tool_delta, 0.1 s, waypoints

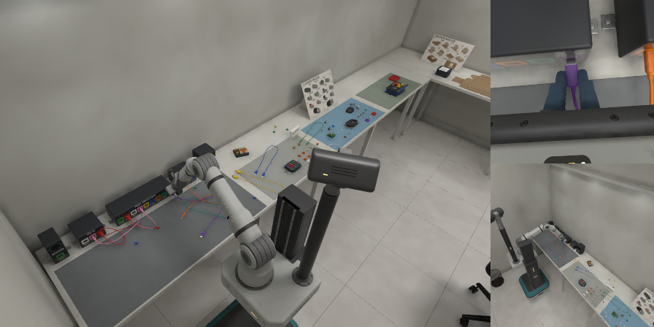R -350 1367 1264, -35 86 36, 71 0 71, 15. Base. Camera 1419, 4 66 75, 100 -6 0

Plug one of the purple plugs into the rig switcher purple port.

R504500503499500499485 B500500500
